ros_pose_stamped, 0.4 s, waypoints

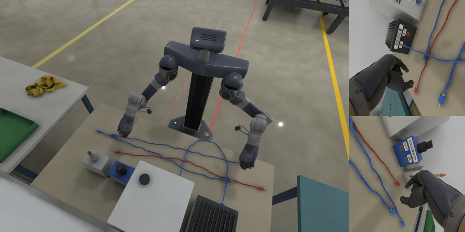R 547 -299 117, 17 -41 -90, 93 36 1, 15, tips 15 25 125, 15 68 125, 6 43 74, -10 40 66, -22 39 60. L 470 423 134, 18 41 -89, -93 37 -1, 15, tips 15 -26 124, 15 -68 125, 7 -44 74, -10 -40 66, -21 -39 60. Base. Camera 945 148 1058, -55 -19 -81, -37 93 4
right_pose: {position: {x: 0.5472, y: -0.2992, z: 0.1174}, orientation: {x: 0.551, y: 0.804, z: -0.124, w: 0.188}}
right_gripper: {position: 0.0154}
right_thumb: {thumb_x: 0.0150, thumb_y: 0.0254, thumb_z: 0.1247}
right_index: {index_x: 0.0152, index_y: 0.0682, index_z: 0.1249}
right_middle: {middle_x: 0.0062, middle_y: 0.0433, middle_z: 0.0738}
right_ring: {ring_x: -0.0098, ring_y: 0.0404, ring_z: 0.0656}
right_little: {little_x: -0.0215, little_y: 0.0388, little_z: 0.0596}
left_pose: {position: {x: 0.4695, y: 0.4229, z: 0.1338}, orientation: {x: -0.546, y: 0.805, z: 0.124, w: 0.196}}
left_gripper: {position: 0.0154}
left_thumb: {thumb_x: 0.0153, thumb_y: -0.0255, thumb_z: 0.1240}
left_index: {index_x: 0.0154, index_y: -0.0681, index_z: 0.1251}
left_middle: {middle_x: 0.0065, middle_y: -0.0438, middle_z: 0.0744}
left_ring: {ring_x: -0.0099, ring_y: -0.0402, ring_z: 0.0664}
left_little: {little_x: -0.0212, little_y: -0.0389, little_z: 0.0597}
base: {forward: 0.0000, left: 0.0000, turn_left: 0.000}

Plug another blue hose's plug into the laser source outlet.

right_pose: {position: {x: 0.5339, y: -0.3798, z: 0.0768}, orientation: {x: 0.627, y: 0.744, z: -0.149, w: 0.177}}
right_gripper: {position: 0.0155}
right_thumb: {thumb_x: 0.0152, thumb_y: 0.0254, thumb_z: 0.1248}
right_index: {index_x: 0.0151, index_y: 0.0683, index_z: 0.1248}
right_middle: {middle_x: 0.0064, middle_y: 0.0436, middle_z: 0.0732}
right_ring: {ring_x: -0.0098, ring_y: 0.0405, ring_z: 0.0655}
right_little: {little_x: -0.0211, little_y: 0.0388, little_z: 0.0591}
left_pose: {position: {x: 0.4091, y: 0.4463, z: 0.0999}, orientation: {x: -0.695, y: 0.682, z: 0.163, w: 0.158}}
left_gripper: {position: 0.0149}
left_thumb: {thumb_x: 0.0152, thumb_y: -0.0256, thumb_z: 0.1240}
left_index: {index_x: 0.0150, index_y: -0.0673, index_z: 0.1250}
left_middle: {middle_x: 0.0065, middle_y: -0.0434, middle_z: 0.0741}
left_ring: {ring_x: -0.0100, ring_y: -0.0404, ring_z: 0.0664}
left_little: {little_x: -0.0209, little_y: -0.0393, little_z: 0.0594}
base: {forward: 0.0001, left: 0.0000, turn_left: 0.000}
